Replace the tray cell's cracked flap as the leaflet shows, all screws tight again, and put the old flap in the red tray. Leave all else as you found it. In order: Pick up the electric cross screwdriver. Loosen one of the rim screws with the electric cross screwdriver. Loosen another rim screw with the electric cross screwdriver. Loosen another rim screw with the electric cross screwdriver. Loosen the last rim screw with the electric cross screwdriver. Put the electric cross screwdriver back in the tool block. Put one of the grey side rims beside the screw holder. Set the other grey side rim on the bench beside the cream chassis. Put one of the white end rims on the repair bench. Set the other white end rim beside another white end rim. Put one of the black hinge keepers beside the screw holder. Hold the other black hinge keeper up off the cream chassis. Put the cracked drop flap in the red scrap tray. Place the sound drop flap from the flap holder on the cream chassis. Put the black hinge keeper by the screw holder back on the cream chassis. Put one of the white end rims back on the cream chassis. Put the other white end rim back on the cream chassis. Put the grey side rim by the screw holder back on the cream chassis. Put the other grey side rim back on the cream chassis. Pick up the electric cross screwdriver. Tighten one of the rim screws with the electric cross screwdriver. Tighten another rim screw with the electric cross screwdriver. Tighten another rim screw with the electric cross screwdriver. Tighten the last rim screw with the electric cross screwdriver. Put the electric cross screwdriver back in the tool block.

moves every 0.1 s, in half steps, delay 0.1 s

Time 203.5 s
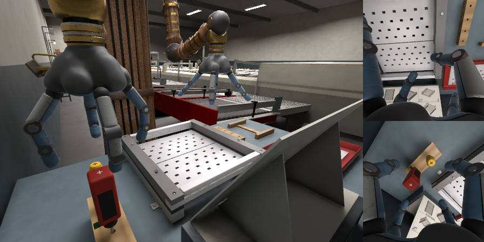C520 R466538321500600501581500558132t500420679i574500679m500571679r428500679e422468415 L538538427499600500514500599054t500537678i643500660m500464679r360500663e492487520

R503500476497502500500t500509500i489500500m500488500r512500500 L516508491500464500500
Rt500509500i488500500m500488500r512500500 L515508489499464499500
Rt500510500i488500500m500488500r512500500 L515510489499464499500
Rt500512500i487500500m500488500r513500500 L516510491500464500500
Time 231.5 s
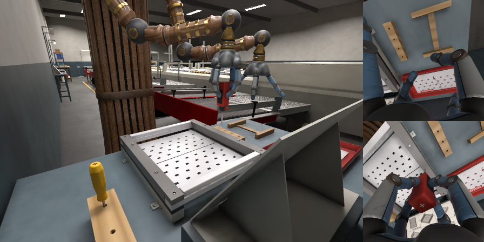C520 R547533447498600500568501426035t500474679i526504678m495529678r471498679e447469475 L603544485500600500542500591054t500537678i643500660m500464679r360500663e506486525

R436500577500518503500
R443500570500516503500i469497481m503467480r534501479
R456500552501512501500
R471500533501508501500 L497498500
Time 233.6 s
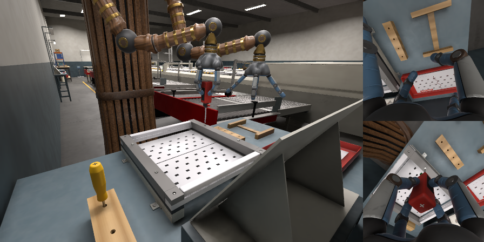C520 R534535466495600502557504418035t500474678i525505677m494529678r471497679e435476480 L602544485500600500542500591054t500537678i643500660m500464679r360500663e506486525

R494506500
R497508500
R499510501
R497512503e503498505
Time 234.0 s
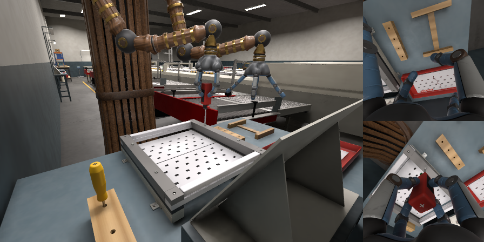C520 R534537466495600502557504418035t500474678i525505677m494529678r471497679e434476480 L602544485500600500542500591054t500537678i643500660m500464679r360500663e506486525

R494512500e502500507
Re500500503
R496512499
hold
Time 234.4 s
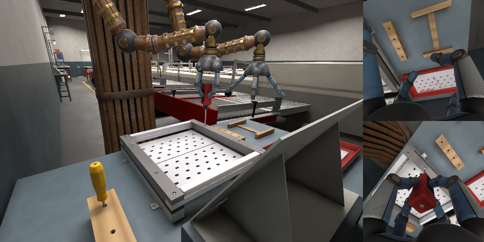C520 R534537466496600502557504418035t500474678i525505677m494529678r471497679e435475481 L602544485500600500542500591054t500537678i643500660m500464679r360500663e506486525

R493514499
hold
hold
hold
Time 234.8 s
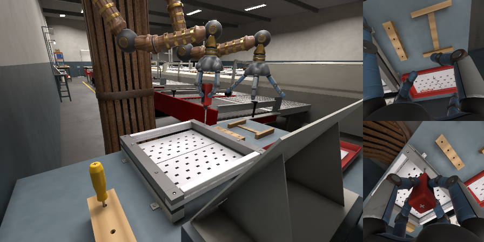C520 R534537466495600502557504418035t500474678i525505677m494529678r471497679e435475481 L602544485500600500542500591054t500537678i643500660m500464679r360500663e506486525

hold
hold
R494512500
R494512500
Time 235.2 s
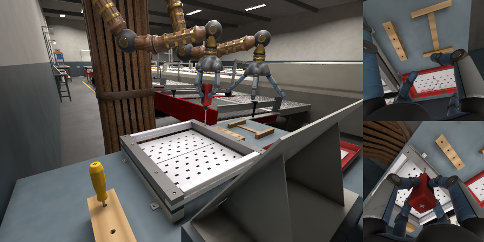C520 R534538466495600502557504418035t500474678i525505677m494529678r471497679e435475481 L602544485500600500542500591054t500537678i643500660m500464679r360500663e506486525

hold
R493512499
hold
R494512500
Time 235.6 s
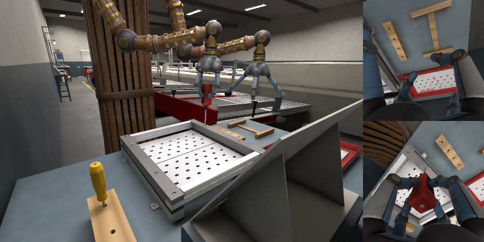C520 R534538466495600502557504418035t500474678i525505677m494529678r471497679e435475481 L602544485500600500542500591054t500537678i643500660m500464679r360500663e506486525

hold
hold
R493512499
hold
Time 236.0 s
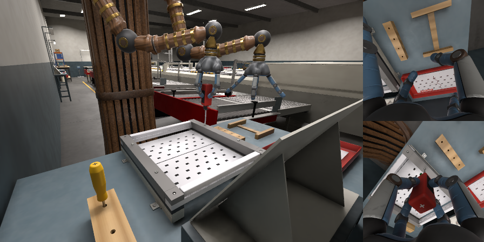C520 R535538466495600502557504418035t500474678i525505677m494529678r471497679e435475481 L602544485500600500542500591054t500537678i643500660m500464679r360500663e506486525

R494512500
R494512500
Ri470498481m504467480
hold
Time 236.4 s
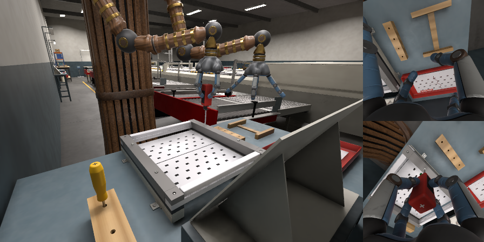C520 R535538466495600502557504418035t500474678i525505677m494529678r471497679e435475481 L602544485500600500542500591054t500537678i643500660m500464679r360500663e506486525

hold
hold
Ri470495481m506467480r535503479
hold
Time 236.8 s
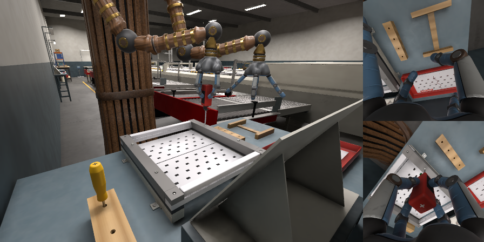C520 R534539466495600502557504418035t500474678i526504677m496529678r472498679e435475481 L602544485500600500542500591054t500537678i643500660m500464679r360500663e506486525

Ri468499481m500467480r533499480
R493510502i466503480m493467480r530495482
R493510502i464507479m488466480r528491483
R493506502500500500500i464509479m486466480r528489483
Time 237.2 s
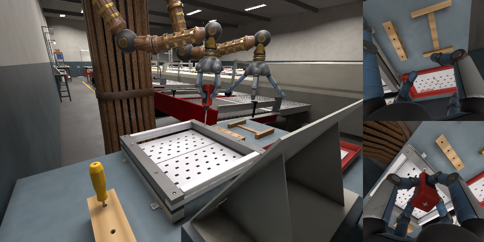C520 R535539466496600502559504419035t500475678i531498679m506529678r476505677e434476481 L602544485500600500542500591054t500537678i643500660m500464679r360500663e506486525

R493500502500496500500t501522487i464510478m485466479r528488482
R493496502499490501500t501522487i463511478m485466479r528487482
R493494502499484501500t502522487m485466479r528487482
R493492502500480500500t502522487i464511478m486466479r528487482
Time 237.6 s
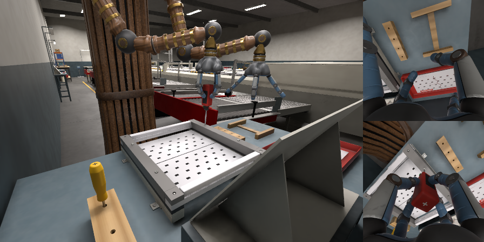C520 R535539466496600502568504426035t500474678i529501678m502529678r474502678e434476480 L603544485500600500542500591054t500537678i643500660m500464679r360500663e506486525

R492490500500478500500t502522487i464510477m487466479
R493488499500478500500t502522487i464509477r530489482
R496486499500480500500t502523487r531490481
R496478499500488500500t502523487i467507478r533492480
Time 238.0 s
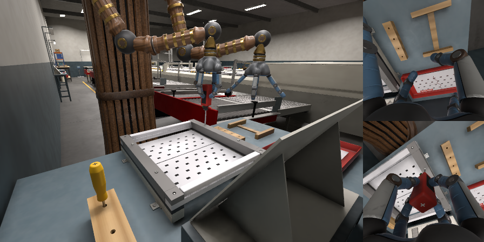C520 R534538466496600501580504440035t500474678i526505678m495529678r472497679e433477479 L602544485500600500542500591054t500537678i643500660m500464679r360500663e506486525

R494466497500498500500t502523487i468505480m496467480
R485460489500504500500i470494481m507467480r535504478
R466458475500508500500
R441468461500510500500
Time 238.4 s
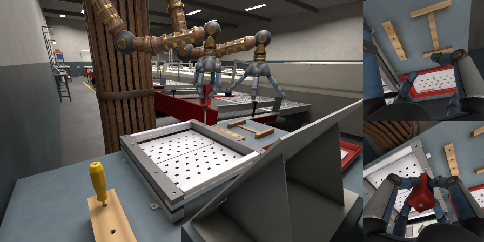C520 R532534464496600501582504443035t500474678i525506677m493529678r471496680e430478478 L603544485500600500542500591054t500537678i643500660m500464679r360500663e506486525

R424496447500510500500
R419500441500510500500i469496481m504467480r534502479
R417500439499512501500
R416500441500512503500
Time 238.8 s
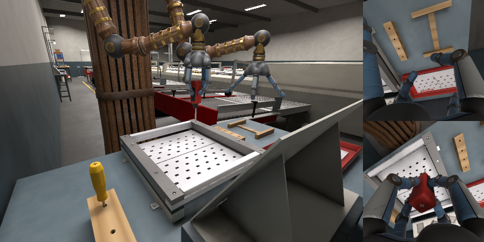C520 R515533452496600501577503436035t500474678i526504678m496529678r472498679e416484472 L602544485500600500542500591054t500537678i643500660m500464679r360500663e506486525

R415500442500510503500i468498480m502467479r534500479
R413498441501510501500
R413498441500510500500
R413498441499510501500
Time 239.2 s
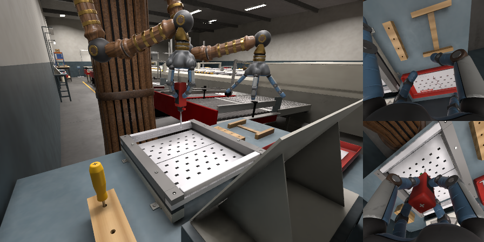C520 R497533439496600502572504430035t500474679i526505677m495529678r471497679e400488465 L602544485500600500542500591054t500537678i643500660m500464679r360500663e506486525

R415498439499510501500
R416498441500510500500
R415500442501510501500
R416500441500510503500i469499480m502467480r534500479e442498480
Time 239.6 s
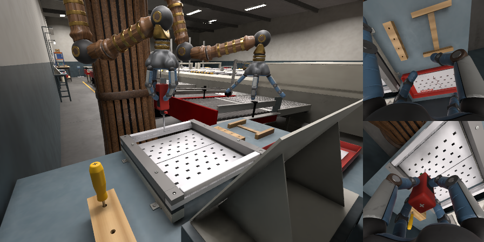C520 R476533424496600502565504424035t500474679i526505677m495529678r471497679e385489461 L602544485500600500542500591054t500537678i643500660m500464679r360500663e506486525

R416498441499510501500e442498480
R418498445500510500500e447496487
R421498445500510500500e453496493
R435498455499508501500
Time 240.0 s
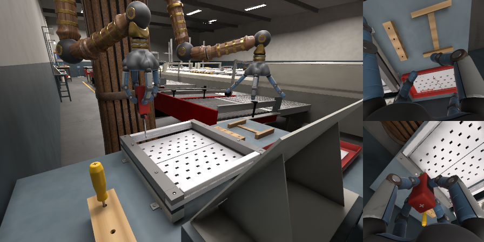C520 R460533412496600502560504420035t500474678i525505677m494529678r471497679e371487457 L602544485500600500542500591054t500537678i643500660m500464679r360500663e506486525

R454498470
R474498484500502500500
R488498495i469499481r534499480
hold
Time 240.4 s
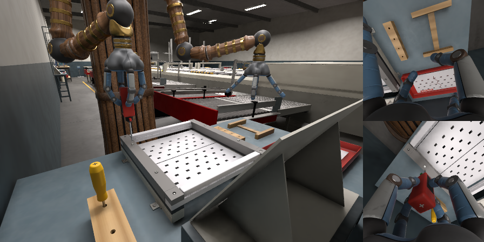C520 R451533406496600503557504418035t500474678i525505677m494529678r471497679e367487457 L602544485500600500542500591054t500537678i643500660m500464679r360500663e506486525

R499496501499500501500
hold
hold
hold
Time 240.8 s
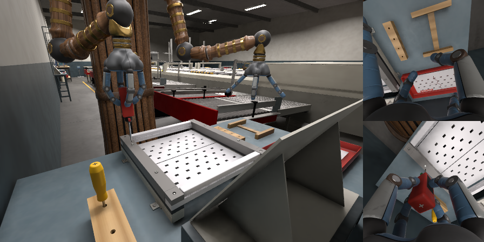C520 R452533406496600502557504418035t500474678i525506677m493528678r471496679e368487457 L602544485500600500542500591054t500537678i643500660m500464679r360500663e506486525

hold
R500498500
hold
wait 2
R498500511
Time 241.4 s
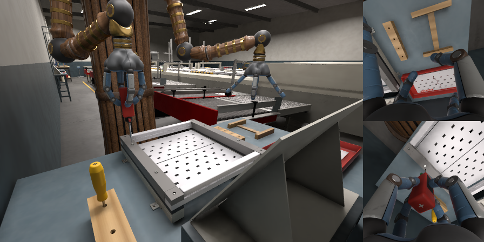C520 R452533406496600502557504418035t500474678i525506677m493528678r471496679e368487457 L602544485500600500542500591054t500537678i643500660m500464679r360500663e506486525

R501502520500500503500
R501504514
R500504506
R497504500
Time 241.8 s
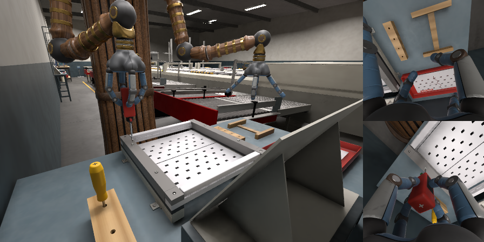C520 R452535409494600502557505418035t500474678i525506677m493528678r471496679e368487457 L602544485500600500542500591054t500537678i643500660m500464679r360500663e506486525

R497504500
R496508502
R496510502
R497512500
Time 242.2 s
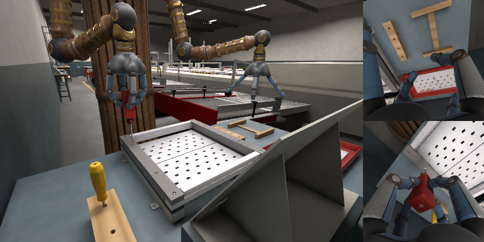C520 R452537409494600502557505418035t500474678i525506677m493528678r471496679e367487457 L602544485500600500542500591054t500537678i643500660m500464679r360500663e506486525

R499510501
R497512500
hold
hold
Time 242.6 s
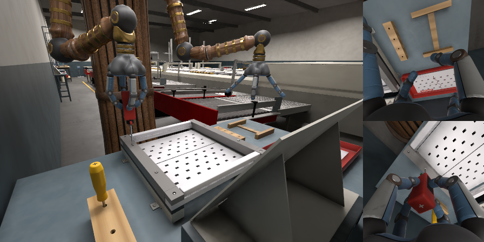C520 R452537409494600502557505418034t500474678i525506677m493528678r471496679e367487457 L602544486500600500542500591054t500537678i643500660m500464679r360500663e506485525

R497512500
hold
Ri471494482m507467481r535504479
hold
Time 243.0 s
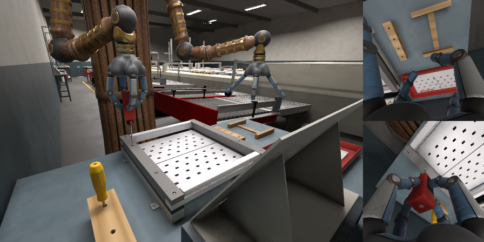C520 R453538409494600502557505418034t500474678i525506677m493528678r471496679e368487457 L602544485500600500542500591054t500537678i643500660m500464679r360500663e507486525

R494512500
R494512500501500499500
hold
hold
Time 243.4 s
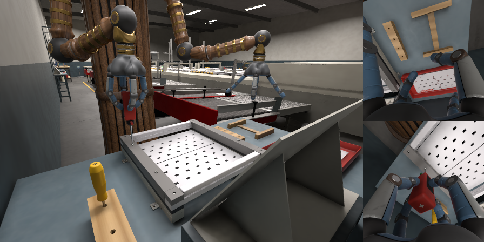C520 R452538409494600502557505418035t500474678i525505677m494529678r471497679e367487457 L602544485500600500542500591054t500537678i643500660m500464679r360500663e507486525

R497512500i470496481m504467480r534502479
hold
R496512502
hold
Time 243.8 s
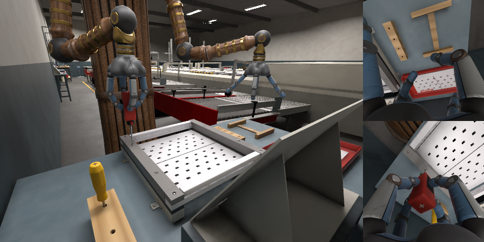C520 R453538409494600502557505418035t500474678i525505677m494529678r471497679e367487457 L602544485500600500542500591054t500537678i643500660m500464679r360500663e507486525

Ri469497481r534501480
hold
hold
hold
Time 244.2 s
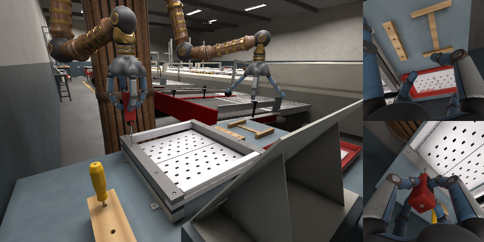C520 R452538409494600502557505418035t500474678i525505677m494528678r471497679e367487457 L602544485500600500542500591054t500537678i643500660m500464679r360500663e507486525

R496512502
hold
Ri469498481m503467481r534500480
hold
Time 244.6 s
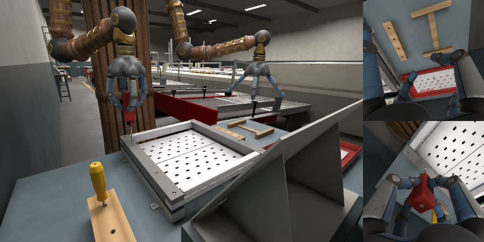C520 R452539409494600502557505418035t500474678i525505677m494528678r471497679e367487457 L602544485500600500542500591054t500537678i643500660m500464679r360500663e507486525

hold
hold
Ri469500481m500467481r534498480
Ri468503480m497467480r533496480
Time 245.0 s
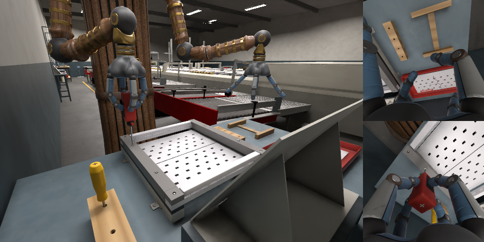C520 R452539409495600502558505419035t500474678i527502678m498529678r472499678e367487457 L602544485500600500542500591054t500537678i643500660m500464679r360500663e507486525

Rt501523487m495467480r532494481
Rt501523487i466506480m492467480r531492482
hold
Rt501523487i466508479m491467480r531491481
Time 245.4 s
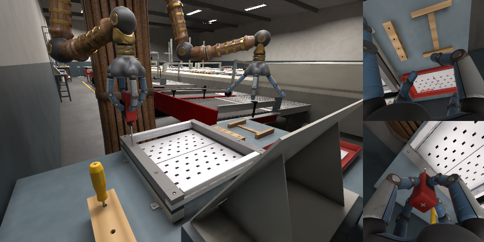C520 R452539409495600502559505419035t500474678i528501678m500529678r473500678e367487457 L602544485500600500542500591054t500537678i643500660m500464679r360500663e506486525

R496506502500500500500t501523487r531490481
R496500502500494500500t501523487i466509479m490467480
R494496500500488500500t502523487
R494494500500482500500t502523486i465508477r531490481
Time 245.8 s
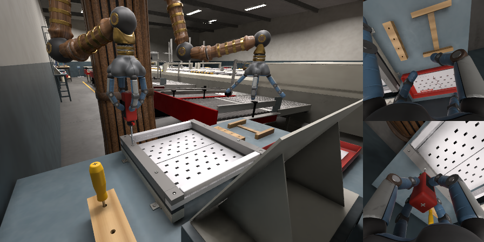C520 R452538409495600502567505426035t500474678i527504678m496529678r472498679e366487457 L602544485500600500542500591054t500537678i643500660m500464679r360500663e506486525

R494492500500478500500t502523487i466508478
R494490500500476500500t502523487e501498490
R496488502500478500500t502523487i469505480r533493480e501498490
R496484502500482500500t502522487i471503481m500467480r535495479e505500494
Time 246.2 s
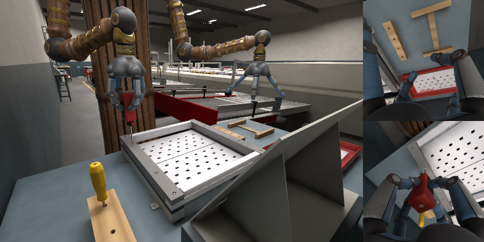C520 R452538409494600501579505439034t500474678i523508676m490528678r470494679e365486455 L602544485500600500542500591054t500537678i643500660m500464679r360500663e506486525

R497474497500490500500t502522487i472501482e510500498
R501464493499494499500i473491483m511467481r537507478e521502500
R508478473500490500500i477488485m516468481e540506504
R514490445500482500500
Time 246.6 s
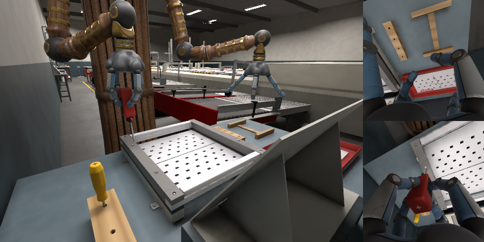C520 R453533405494600500584505446034t500474678i523507676m490528678r470494680e368487455 L602544485500600500542500591054t500537678i643500660m500464679r360500663e506486525

R521494422500474500500i473493483m510467481
R525498409499470501500i469497481m504467481r534503479
R524500411497468500500m502467481r533501480
R521498414497470500500
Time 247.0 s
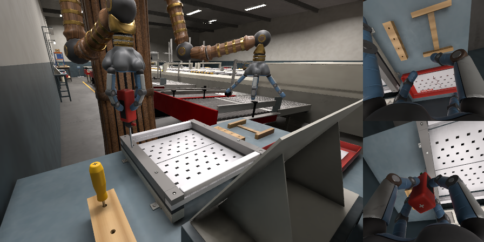C520 R459533384494600500595505469035t500474678i525505677m494528678r471496679e391488459 L602544485500600500542500591054t500537678i643500660m500464679r360500663e506486525

R521496411497470500500i469499481m502467480r534500480
R523496405497466500500
R524498401494466500500
R524498398494466500500t501523487i469499481m502467480r534500479
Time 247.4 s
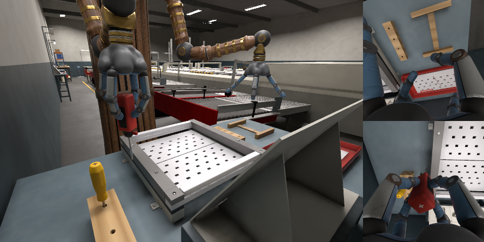C520 R464533365495600499599505491035t500474678i525506677m492528678r471495679e419482457 L602544485500600500542500591054t500537678i643500660m500464679r360500663e506486525

R523496400494464500500e583460443
R523494400496464499500
R516494407496464499500t501522487i471499482r535500479
R507494417494464500500
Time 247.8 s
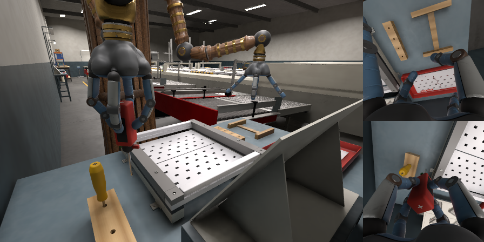C520 R469533343495600498598505518034t500474678i523508676m490528678r470494679e435473442 L602544485500600500542500591054t500537678i643500660m500464679r360500663e506486525

R502494429496464499500
R494496438496464499500
R489496444496466499500
R487496448496466499500
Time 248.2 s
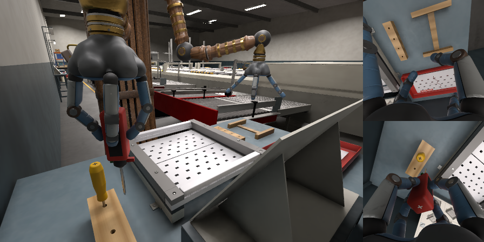C520 R469533327497600495588505547034t500474678i523509676m489528678r470493680e437468431 L602544485500600500542500591054t500537678i643500660m500464679r360500663e506486525

R485498454499464499500
R485502457499466499500e502482462
R485508463497472500500
R489516474497480500500
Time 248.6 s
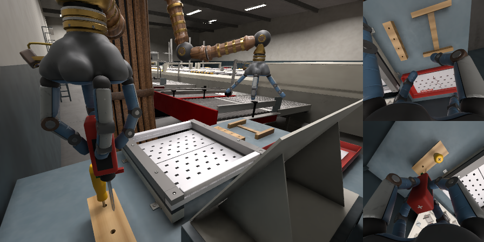C520 R466535319498600495576505565034t500474678i523509676m489528678r470493680e437465423 L602544485500600500542500591054t500537678i643500660m500464679r360500663e506486525

R492524485499488499500
R496530496
R496524502t501522487i473498483m505467480r536500478
R497508503
